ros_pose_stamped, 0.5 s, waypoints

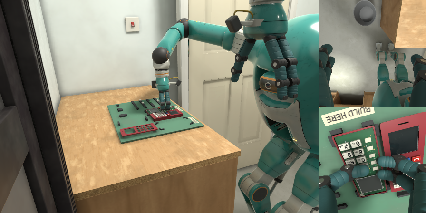R 460 -281 22, 1 6 -100, 15 99 6, 11, tips 0 -14 127, 12 15 131, -12 14 130. L 413 217 243, 0 0 -100, 0 -100 0, 126, tips 0 75 145, 12 -74 147, -12 -74 147. Base. Camera 735 570 354, -27 -90 -33, -95 31 -5
right_pose: {position: {x: 0.4602, y: -0.2810, z: 0.0218}, orientation: {x: 0.075, y: 0.997, z: 0.031, w: 0.003}}
right_gripper: {position: 0.0115}
right_thumb: {thumb_x: 0.0000, thumb_y: -0.0140, thumb_z: 0.1266}
right_index: {index_x: 0.0115, index_y: 0.0151, index_z: 0.1308}
right_middle: {middle_x: -0.0115, middle_y: 0.0141, middle_z: 0.1304}
left_pose: {position: {x: 0.4128, y: 0.2170, z: 0.2429}, orientation: {x: 1.000, y: 0.000, z: 0.001, w: 0.001}}
left_gripper: {position: 0.1261}
left_thumb: {thumb_x: 0.0000, thumb_y: 0.0751, thumb_z: 0.1454}
left_index: {index_x: 0.0115, index_y: -0.0741, index_z: 0.1465}
left_middle: {middle_x: -0.0115, middle_y: -0.0741, middle_z: 0.1465}
base: {forward: 0.0000, left: 0.0000, turn_left: 0.000}

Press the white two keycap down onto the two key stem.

right_pose: {position: {x: 0.4602, y: -0.2822, z: 0.0111}, orientation: {x: 0.075, y: 0.997, z: 0.030, w: 0.004}}
right_gripper: {position: 0.0149}
right_thumb: {thumb_x: 0.0000, thumb_y: -0.0175, thumb_z: 0.1325}
right_index: {index_x: 0.0115, index_y: 0.0148, index_z: 0.1307}
right_middle: {middle_x: -0.0115, middle_y: 0.0144, middle_z: 0.1306}
left_pose: {position: {x: 0.4136, y: 0.2169, z: 0.2425}, orientation: {x: 1.000, y: 0.000, z: 0.000, w: 0.001}}
